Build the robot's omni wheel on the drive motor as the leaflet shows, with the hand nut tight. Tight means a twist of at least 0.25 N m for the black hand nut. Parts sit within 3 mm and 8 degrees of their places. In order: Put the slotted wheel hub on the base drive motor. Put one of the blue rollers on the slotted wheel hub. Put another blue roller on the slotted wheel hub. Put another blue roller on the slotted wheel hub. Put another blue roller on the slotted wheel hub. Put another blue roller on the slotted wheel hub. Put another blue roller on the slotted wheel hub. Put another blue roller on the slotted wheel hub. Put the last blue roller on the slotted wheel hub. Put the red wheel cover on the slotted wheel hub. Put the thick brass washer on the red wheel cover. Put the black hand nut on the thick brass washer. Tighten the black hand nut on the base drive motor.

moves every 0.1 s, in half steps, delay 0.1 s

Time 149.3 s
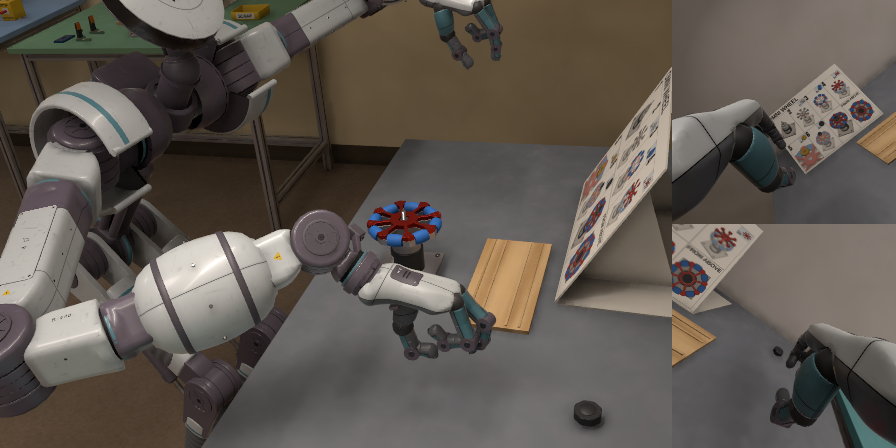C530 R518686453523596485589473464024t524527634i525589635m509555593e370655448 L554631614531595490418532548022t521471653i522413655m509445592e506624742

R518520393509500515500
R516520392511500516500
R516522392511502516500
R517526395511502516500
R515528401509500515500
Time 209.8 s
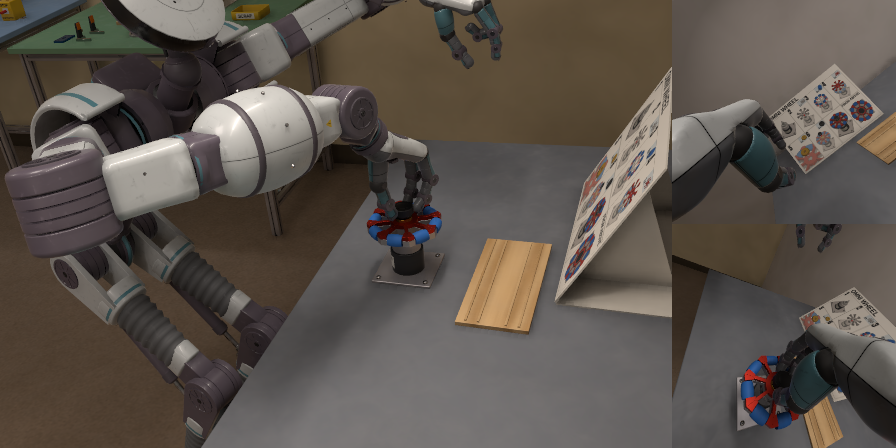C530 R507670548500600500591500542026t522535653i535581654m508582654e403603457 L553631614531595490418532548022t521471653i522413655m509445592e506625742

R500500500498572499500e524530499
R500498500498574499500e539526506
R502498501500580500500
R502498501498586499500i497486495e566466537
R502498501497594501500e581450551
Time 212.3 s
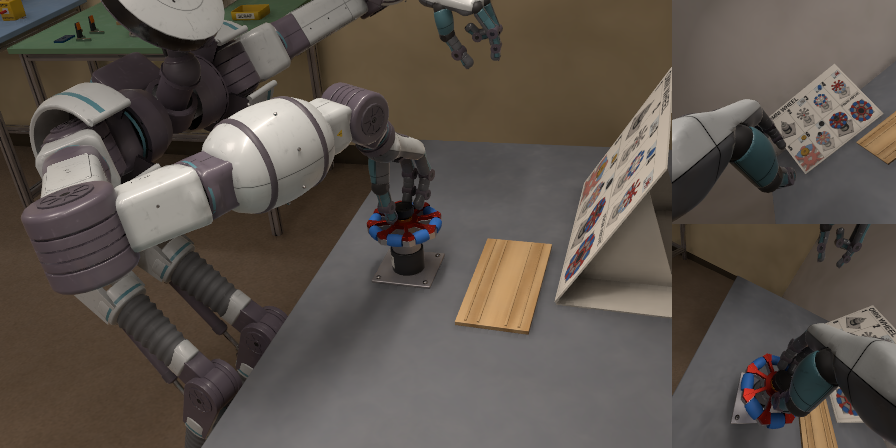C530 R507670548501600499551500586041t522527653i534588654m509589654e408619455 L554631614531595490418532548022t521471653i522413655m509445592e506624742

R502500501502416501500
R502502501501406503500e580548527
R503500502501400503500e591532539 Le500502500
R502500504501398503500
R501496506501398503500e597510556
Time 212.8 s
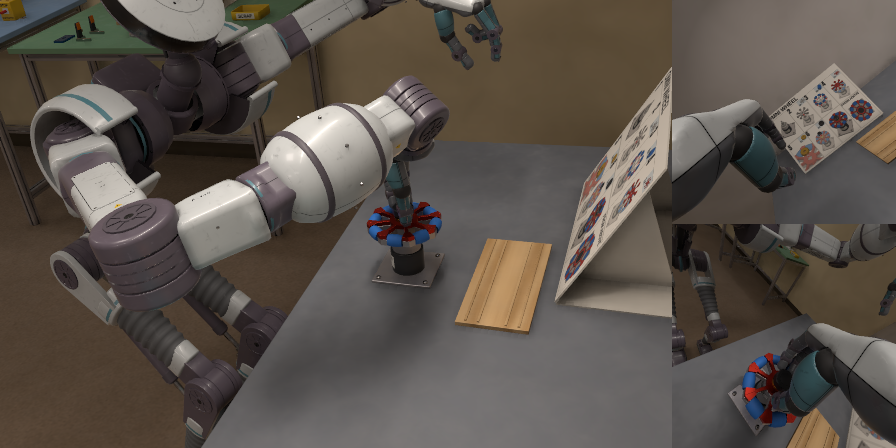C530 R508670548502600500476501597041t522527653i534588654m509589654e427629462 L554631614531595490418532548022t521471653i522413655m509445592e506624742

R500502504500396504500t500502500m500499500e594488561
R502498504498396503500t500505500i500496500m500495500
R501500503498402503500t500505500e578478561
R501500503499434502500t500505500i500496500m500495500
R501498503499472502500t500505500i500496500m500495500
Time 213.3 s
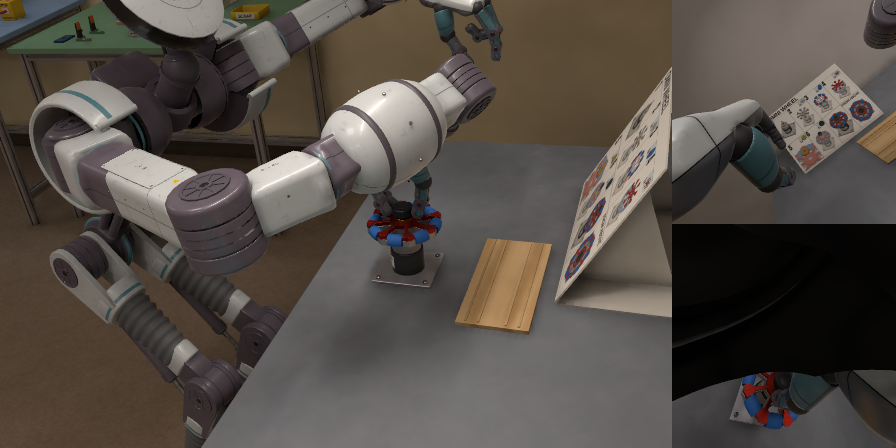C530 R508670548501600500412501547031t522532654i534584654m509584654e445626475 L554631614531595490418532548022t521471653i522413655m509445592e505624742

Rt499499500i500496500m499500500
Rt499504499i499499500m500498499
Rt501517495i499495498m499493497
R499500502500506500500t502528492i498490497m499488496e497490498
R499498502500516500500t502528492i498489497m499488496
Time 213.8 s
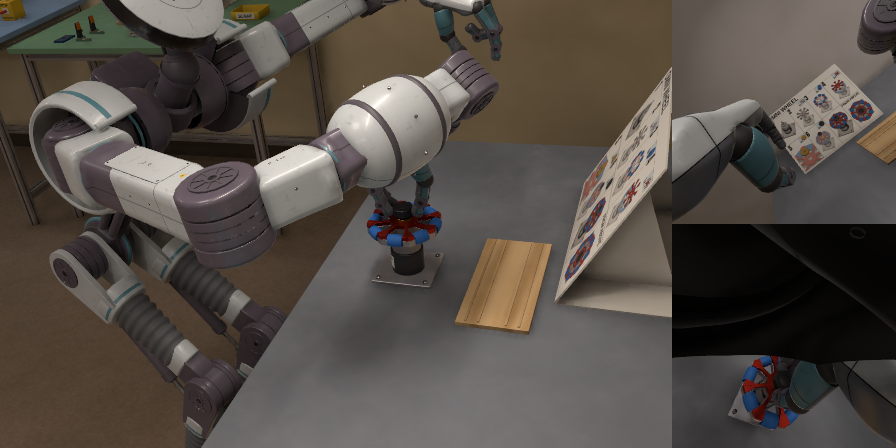C530 R508670548500600500412500547028t522533653i534582654m509582654e446626476 L554631614531595490418532548022t521471653i522413655m509445592e505624742

R497498501500546500500t502529490i498488496m500487495
R497498501500578500500t503531490i498487497e442502454
R497498501501596498500e424494445
R497498501501600498500m499487495e413490443
R499500502504602498500e407486446
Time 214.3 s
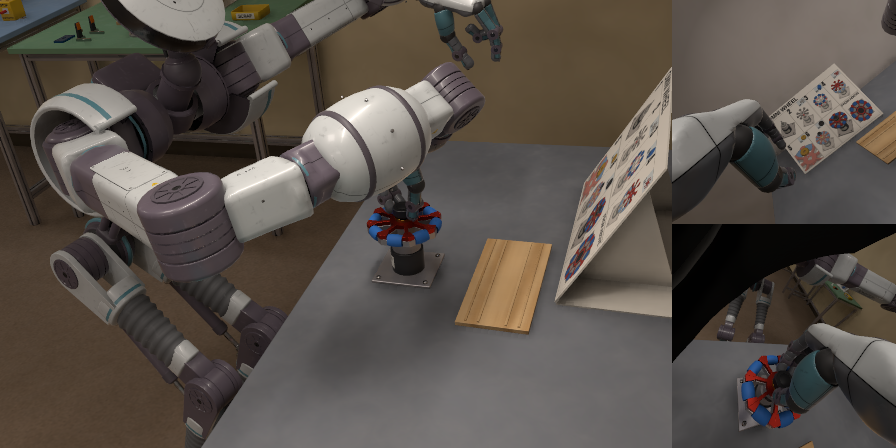C530 R507670548499600498461502592027t522534653i533582654m509582654e432624465 L554631614531595490418532548022t521471653i522413655m509445592e506624742

R499500502504602498500
R499498502502598497500e406464457
R500500500502596497500
R500498500502588497500e425446481
R500498500502578497500
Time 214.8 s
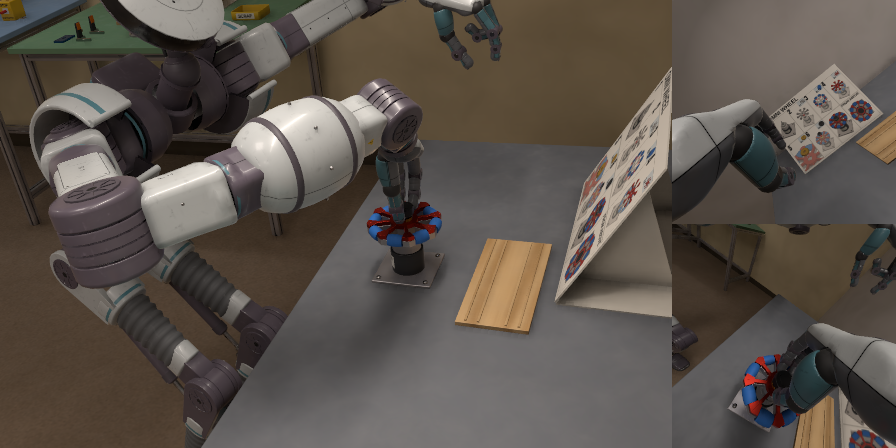C530 R507670548499600500553501585027t522534653i533582654m509582654e410614456 L553631614531595490418532548022t521471653i522413655m509445592e506624742

R500498500499572497500
R500498500499568497500
R502498501499566497500
R500498500501564498500e492476505
R502498501498566499500e513514499
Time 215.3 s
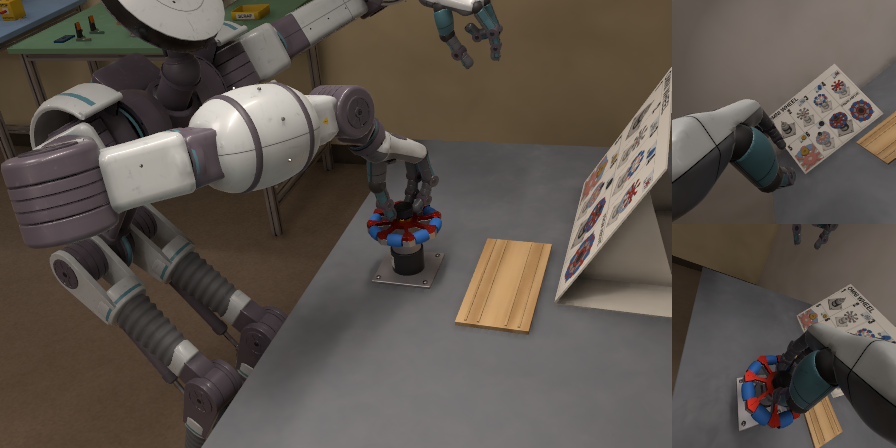C530 R507670548499600500592500539027t522534653i533582655m509582654e403602457 L554631614531595490418532548022t521471653i522413655m509445592e506624742

R502498501498570499500t502530490i499486496e531546496
R502498501498574499500e543536503
R503498499498580499500
R503498499497588501500e571464540
R503498499497596501500
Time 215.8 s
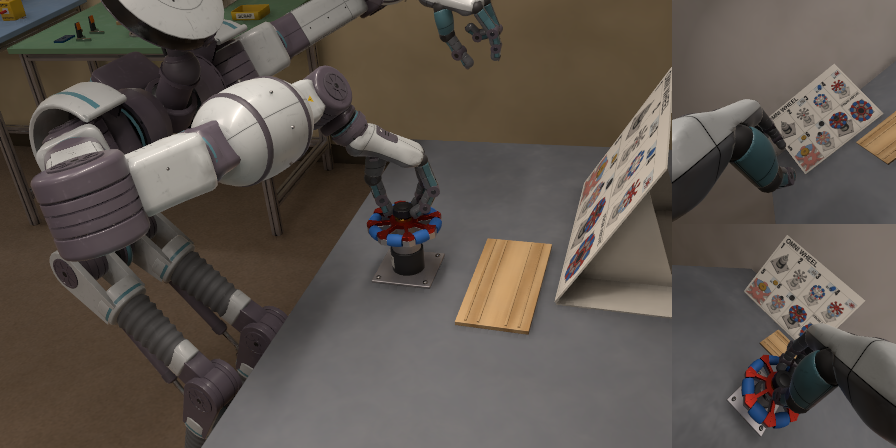C530 R507670549500600501597500475027t522534653i534582654m509582654e414605460 L553631614531595490418532548022t521471653i522413655m509445592e506624742

R503498499497600501500e596452565
R502498497496600502500
R502498497495596504500t501525492i498490497m500489496e593466573
R502498497496562502500t500510498i499496499m500496499
R499498497496518502500t500501500i500501500m500501500
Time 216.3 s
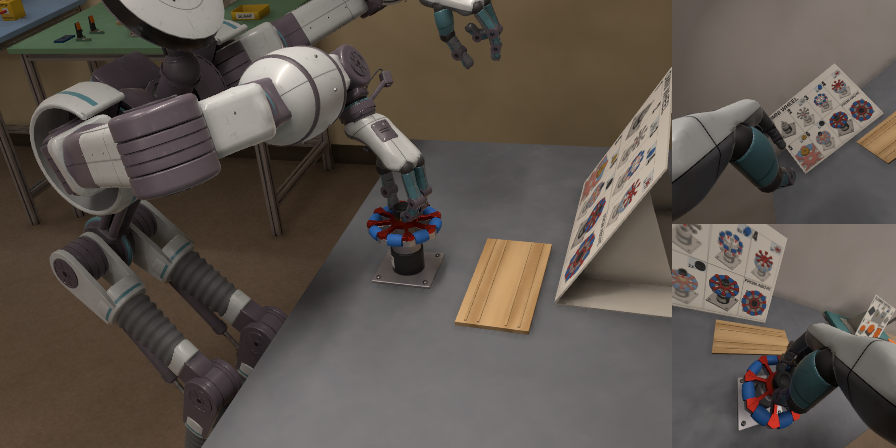C530 R508670549501600501548500412028t520532654i534581654m509582654e435597475 L554631614531595490418532548022t521471653i522413655m509445592e506624742

R498498496498466503500t501500500
R498498496498424503500t501500500i500502500m500501500e435514449
R498500496499402502500m500501500
R497500498500398500500t500499499i500503500m500503500e402540431
R498502499502402501500t500495499i500506500m500506500
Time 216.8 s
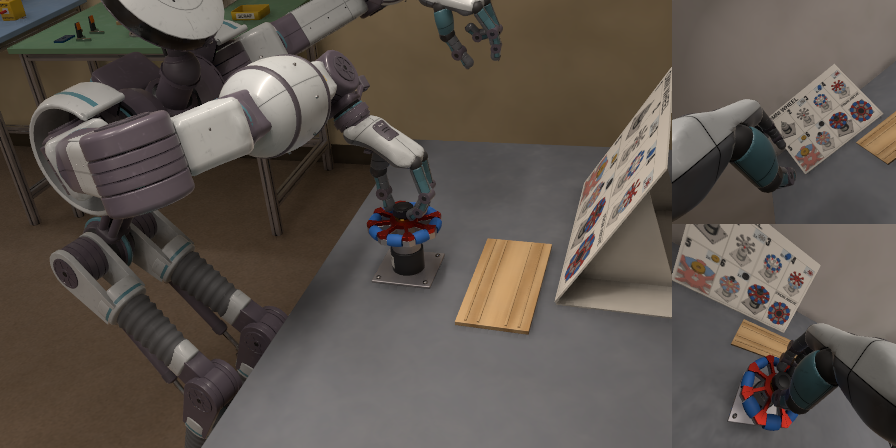C530 R507670548500600499591500458033t522531654i534584654m509584654e420602464 L553631614531595490418532548022t521471653i522413655m509445592e505624742

R498502499503406499500i500505500m500506500e414532453
R498502499504414500500m500503500e428524464
R498500499504420500500t500499500
R501502498504426500500t500501500
R502502497504428500500e479536484
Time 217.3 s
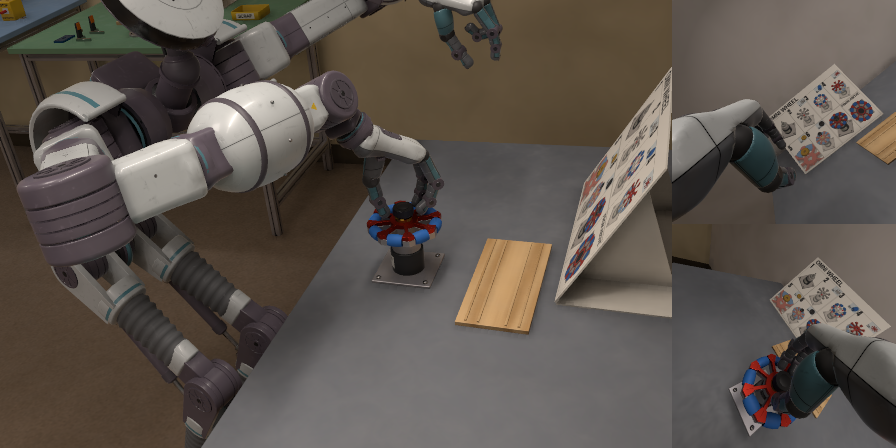C530 R507670549500600499594501533042t522526653i534589654m509589654e405610456 L553631614531595490418532548022t521471653i522413655m509445592e505624742

R501500498502428501500
R500500500502428501500
R500502500503428502500
R503502499503426502500e536550504
R502502501503422502500
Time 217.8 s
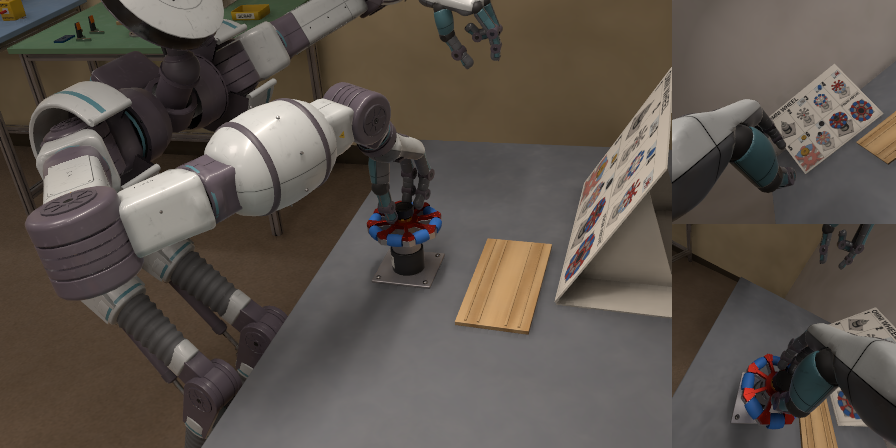C530 R507670548501600499555501584041t522527653i534589654m509589654e408621455 L553631614531595490418532548022t521471653i522413655m509445592e506624742

R501502503501414503500e567544521
R502498501501406503500e580534531
R501498503501400503500
R501500503501396503500e597524549
R502502504500396504500e597508556
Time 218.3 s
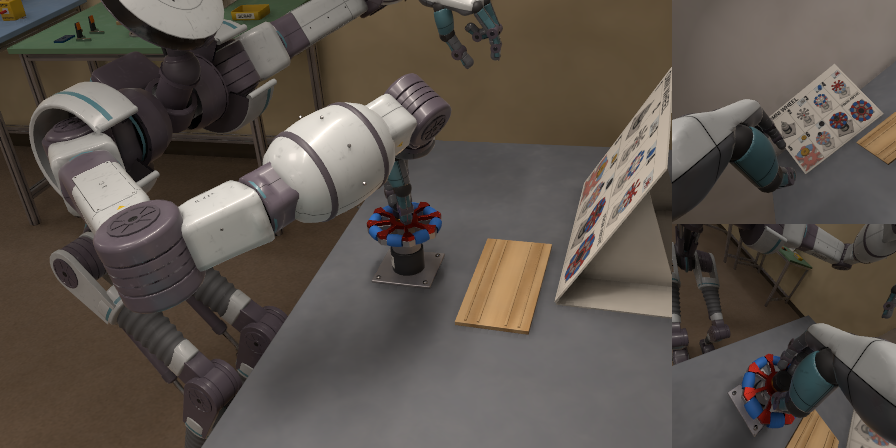C530 R507670548502600500473501596041t522527653i534589654m509589654e428631463 L553631614531595490418532548022t521471653i522413655m509445592e506624742

R502500504500396504500t500501500i500498500m500498500e594488561
R500498504500396504500t500504500i500496500m500495500e587482564
R498498503498406503500i500496500e569478555
R500498504499442502500t499504500i500496500m500495500e541478536
Rt499503500i500496500m500495500
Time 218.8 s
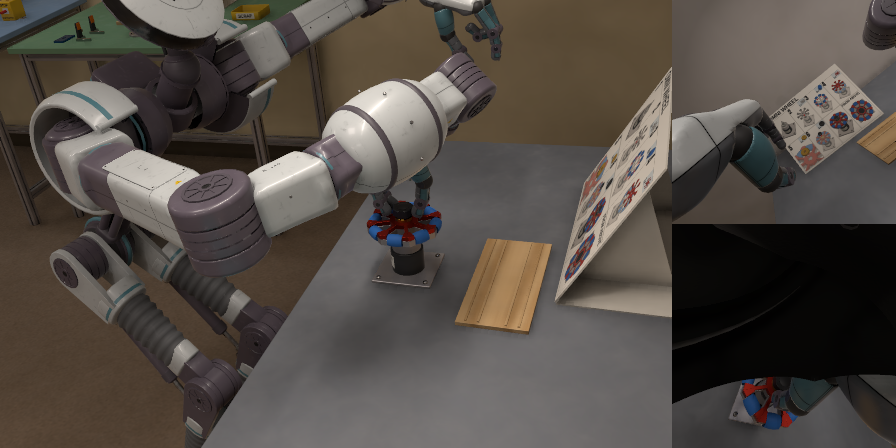C530 R507670548501600500412501548033t522531653i534585654m509584654e446627475 L554631614531595490418532548022t521471653i522413655m509445592e506624742

Rt499498500i500496500m500495500
R498500499t500498500i500495500m500501500
Ri500498500
Rt501513498i499495499m500494498
Rt502523495i498491497m500488496
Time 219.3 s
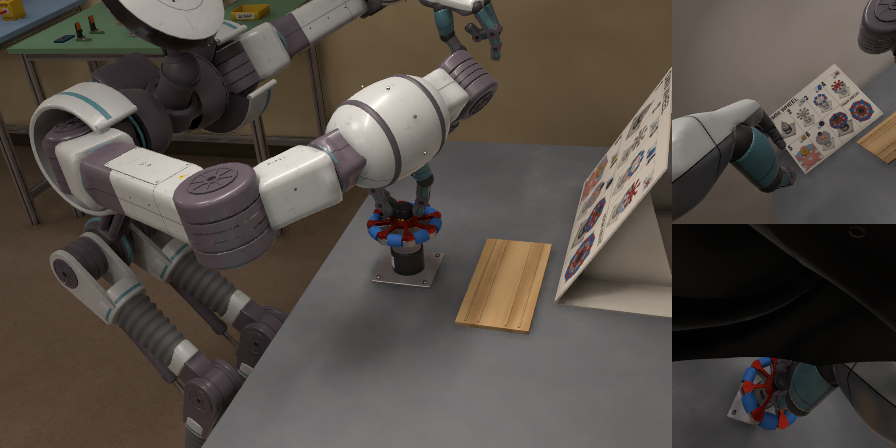C530 R507670548500600500411500546029t521532653i534581655m509582654e446627476 L554631614531595490418532548022t521471653i522413655m509445592e506624742

R501500498499506502500t501514497i499494498m500492498
R500500500499520502500t501515496i499493498m499491497
R500500500500552500500t502518495i499491497m499490496e463500469
R501502498501584498500t502520495i498490497m499489496e437498451
R499500497501598498500t502521494m500489496e420496443
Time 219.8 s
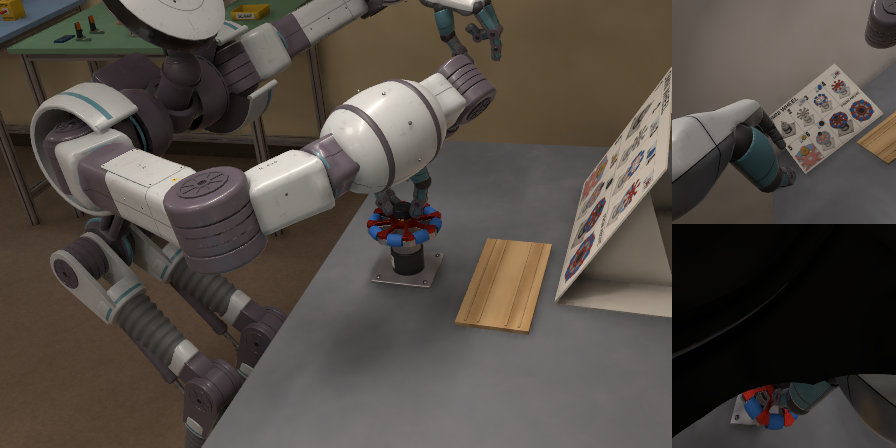C530 R507670548499600499440501580027t521533653i534580654m508582654e439626471 L554631614531595490418532548022t521471653i522413655m509445592e506625742

R499500497501600498500t502524493i498488497m500487496e410488443
R501500498501600498500t503527492i498487496m500486495
R499500497502600497500t503529491i498486496m499485494e405478452
R499500497502598497500
R499500497502596497500e415458470
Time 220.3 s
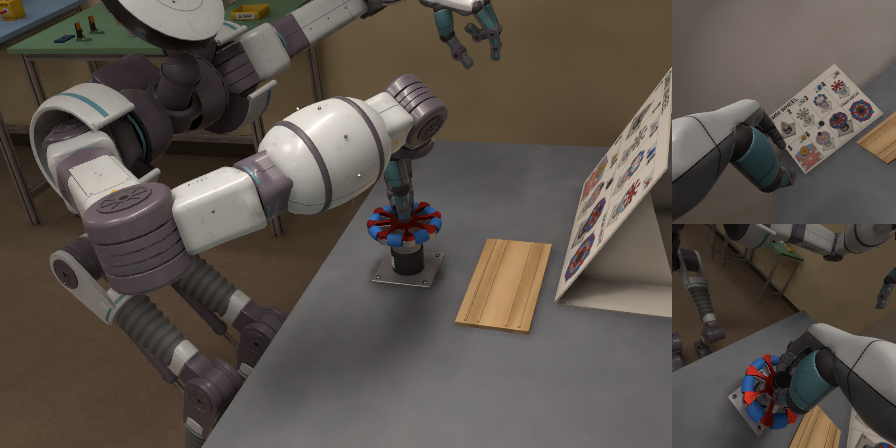C530 R507670548499600499518502598026t521534653i534580654m508582654e417621458 L553631614531595490418532548022t521471653i522413655m509445592e506625742

R499500497502586497500
R498500499502576497500e442440491
R498500499501572498500
R500500500499570497500
R498500499499566497500
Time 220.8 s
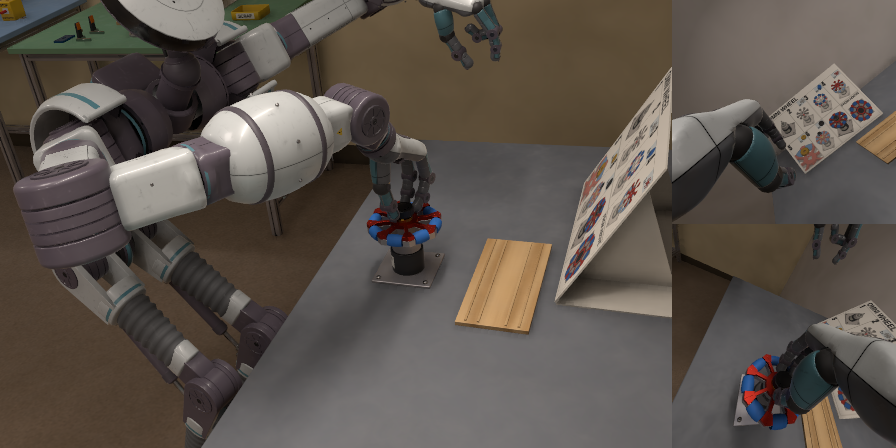C530 R507670548499600500579501562026t521534653i534580654m508581654e404606456 L554631614531595490418532548022t521471653i522413655m509445592e506624742

R498500499498566499500e497476505
R500500500498568499500e516514501
R500500500498570499500e529532499
R500500500498576499500
R500500500496584500500
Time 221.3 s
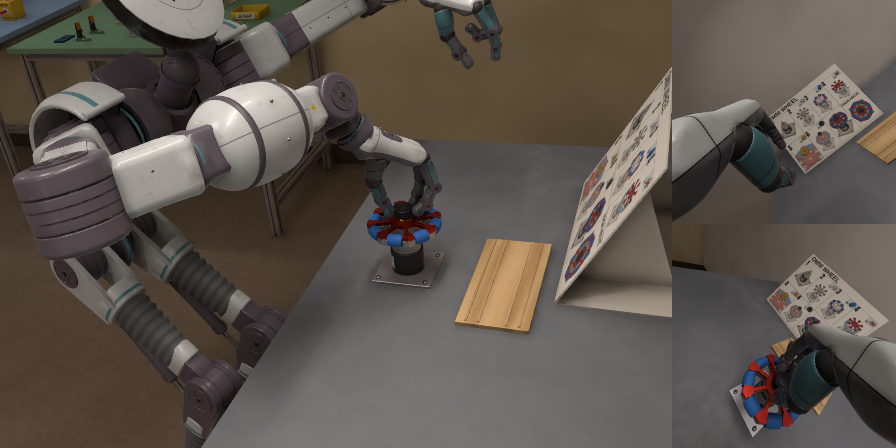C530 R507670548499600501600501494026t521534653i534580654m508582654e408606458 L554631614531595490418532548022t521471653i522413655m509445592e506624742

R500500500496590500500e574454547
R501500498497594501500
R501500498497598501500e594452569
R501500498496600502500
R501500498494588501500t502519494i498491497m500490496e586468571
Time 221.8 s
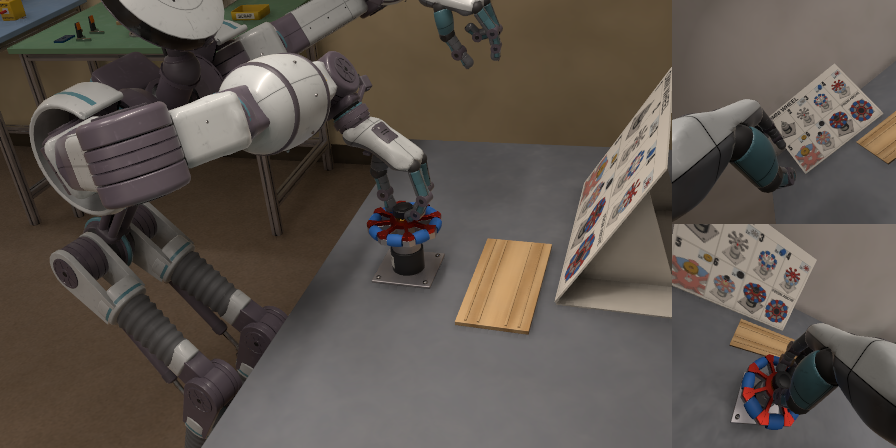C530 R507670549500600502566501425026t521534653i534580654m508581654e429596472 L554631614531595490418532548022t521471653i522413655m509445592e506624742

R501498498496550502500t501505499i500498499m500498499
R499498497496504502500t502500500i500501500m500501500
R497500498499452502500t503500500i500502500
R497500498499424502500t502501500i500502500m500501500e435516449
R497500498500432500500t501500500i500502500m500501500
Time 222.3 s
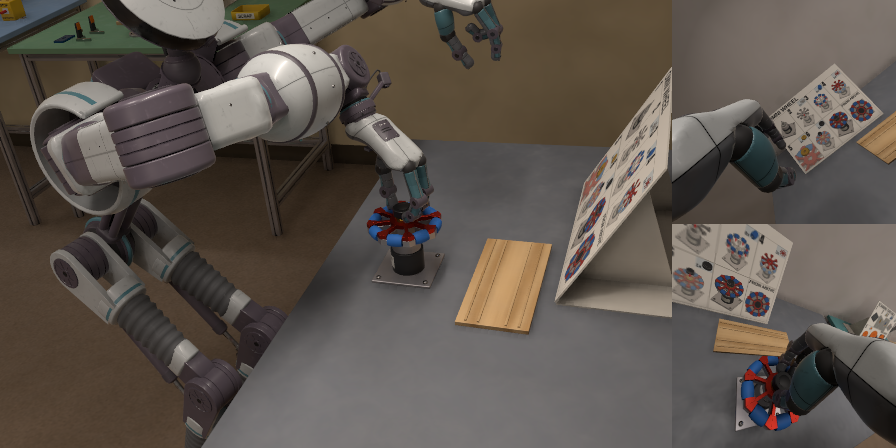C530 R507670548499600500572500430031t523531653i534582654m508583654e428596471 L554631614531595490418532548022t521471653i522413655m509445592e506624742

R500500500500452500500t499498499i500504500m500504500
R502500501502462501500t498496499i499507500m500505500
R500500500502464501500t499496500
R498500499503466499500t500498500i499503500e462518474
R498500499503460499500
